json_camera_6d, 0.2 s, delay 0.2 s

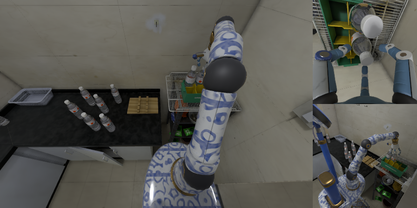R 311 -229 671, 11 39 91, 38 -87 32, 75, tips 0 -45 146, 40 23 147, -39 22 147. Base. Head 0 52. Camera 849, 0 -62 -78
{"arm": {"position": [0.311, -0.229, 0.671], "rotation": [-0.918, -0.312, 0.245, 0.381, -0.866, 0.325], "gripper": 0.075, "thumb": [0.000, -0.045, 0.146], "index": [0.040, 0.023, 0.147], "middle": [-0.039, 0.022, 0.147]}, "base": [0.000, 0.000, 0.000], "head": [-0.001, 0.902]}

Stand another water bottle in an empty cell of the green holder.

{"arm": {"position": [0.257, -0.248, 0.625], "rotation": [-0.960, -0.225, 0.167, 0.270, -0.900, 0.343], "gripper": 0.076, "thumb": [0.000, -0.045, 0.146], "index": [0.040, 0.023, 0.147], "middle": [-0.040, 0.023, 0.147]}, "base": [0.000, 0.000, 0.000], "head": [-0.003, 0.901]}
